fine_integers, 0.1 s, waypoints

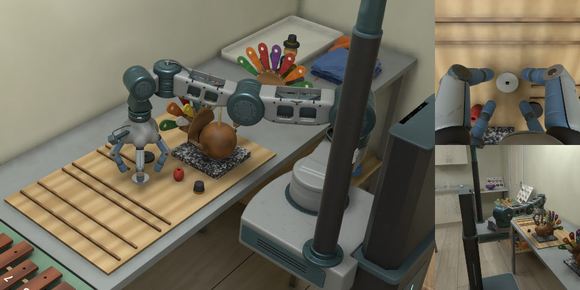R 532 140 55, 0 0 -100, 71 -70 0, 72, tips 0 -45 157, 46 0 158, 0 45 158, -46 0 157. Base. Camera -515 1151 1114, 51 -66 -56, -76 -64 6
53226,13981,5467,28953,12148,-34,7167,0,-4518,15737,4561,0,15761,0,4548,15753,-4551,0,15740,0,0,0

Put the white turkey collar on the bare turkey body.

53226,13981,3867,28958,12164,-86,6376,0,-4028,15736,4065,0,15760,0,4051,15752,-4053,0,15739,1,3,0
